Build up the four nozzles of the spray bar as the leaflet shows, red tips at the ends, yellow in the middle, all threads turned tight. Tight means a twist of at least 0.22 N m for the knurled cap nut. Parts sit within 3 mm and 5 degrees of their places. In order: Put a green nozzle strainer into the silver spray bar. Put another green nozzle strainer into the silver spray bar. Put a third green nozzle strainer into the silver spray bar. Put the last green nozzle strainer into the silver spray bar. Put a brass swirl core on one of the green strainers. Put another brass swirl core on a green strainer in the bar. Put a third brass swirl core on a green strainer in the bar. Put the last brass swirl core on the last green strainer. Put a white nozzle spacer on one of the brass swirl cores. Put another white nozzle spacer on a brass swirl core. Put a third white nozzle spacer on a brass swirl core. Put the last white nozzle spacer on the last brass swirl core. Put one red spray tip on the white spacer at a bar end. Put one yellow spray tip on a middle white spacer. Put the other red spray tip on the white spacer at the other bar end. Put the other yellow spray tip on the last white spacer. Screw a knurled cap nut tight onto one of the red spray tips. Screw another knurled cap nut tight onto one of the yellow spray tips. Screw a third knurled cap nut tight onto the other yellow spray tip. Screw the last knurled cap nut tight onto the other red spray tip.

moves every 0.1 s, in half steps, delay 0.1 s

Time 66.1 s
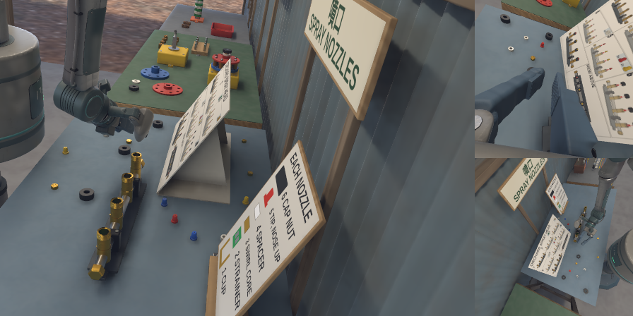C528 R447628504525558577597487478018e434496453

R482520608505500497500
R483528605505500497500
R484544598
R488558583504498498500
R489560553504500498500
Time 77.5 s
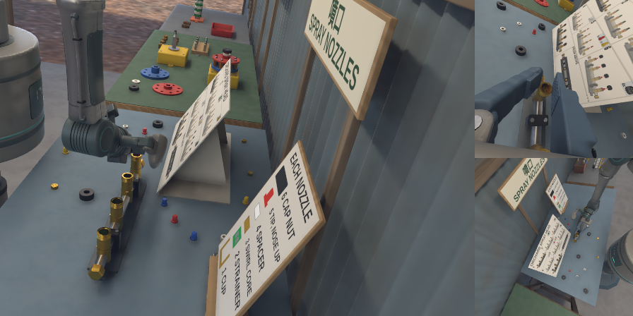C528 R459631481524552582597483482019e429504439

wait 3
R499484503
R496468500
R470460492
R438472485500498500500
R417494477501498502500
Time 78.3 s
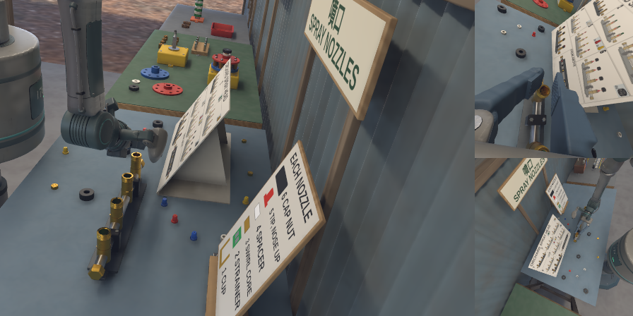C528 R457627481524552582597483482019e427500440

R409518474501496502500
R404532474499496503500
R402536475499496503500
R402540475500496504500
R407544475
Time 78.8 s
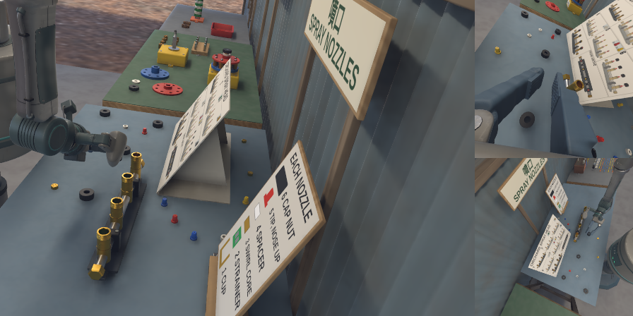C528 R435631474522552582597484484019e416502426

R412550477499496503500
R420552480499496503500
R440550486
R464540493
R484524499
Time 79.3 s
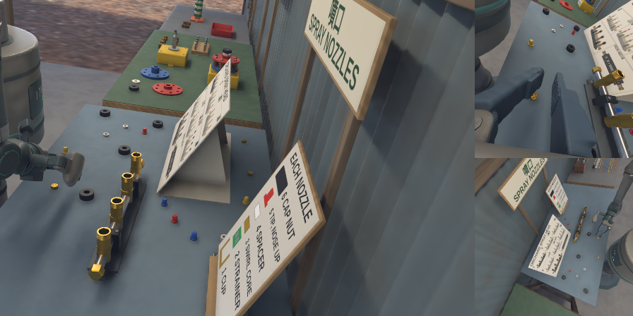C528 R414643468520552583598486486019e403514413

hold
hold
hold
R496514500
R498528501
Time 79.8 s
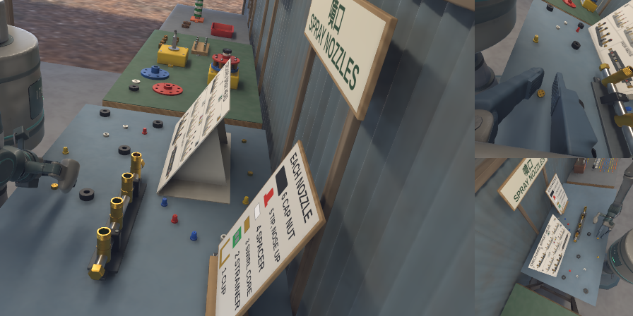C528 R413646468519553583598486486019e402517411

R498532501
R498528501
R496522502498500501500
R498518501
R498512501
